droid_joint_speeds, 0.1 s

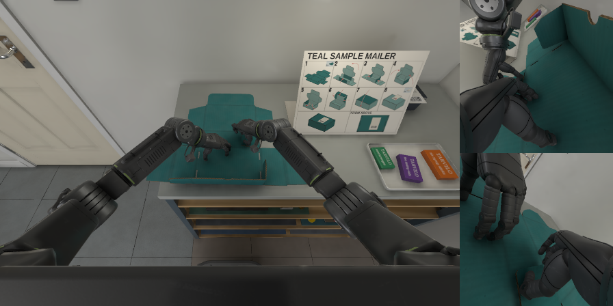R joints 33 15 -41 67 49 -39 -24, 598 -43 13, 15 15 -98, 71 67 21, 23, tips 17 15 89, 13 65 91, 5 37 63, -9 34 55, -18 32 50. L joints 35 23 -50 78 64 -58 -42, 513 48 14, 0 -1 -100, -31 95 -1, 68, tips 13 2 104, 17 -76 106, 3 -81 105, -11 -81 102, -23 -80 90. Torso joints 850. Base. Head 0 57. Camera 119 0 647, 54 0 -84, 0 -100 0

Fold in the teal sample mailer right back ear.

[0.10, 0.32, 0.04, 0.52, 0.32, -0.46, -0.10, 0.70, -0.013, -0.001, 0.001, 0.000, 0.000, 0.000, 0.000, 0.000, 0.000, 0.000, 0.000, 0.000, 0.000, 0.000, 0.000, 0.00, 0.00, 0.00, 0.02, -0.01, 0.00, 0.01, 0.14, 0.000, 0.000, 0.000, 0.000, 0.000, 0.000, 0.000, 0.000, 0.000, 0.000, 0.000, 0.000, 0.000, 0.000, 0.000, 0.000, 0.000, 0.000, 0.00, 0.00, 0.00]
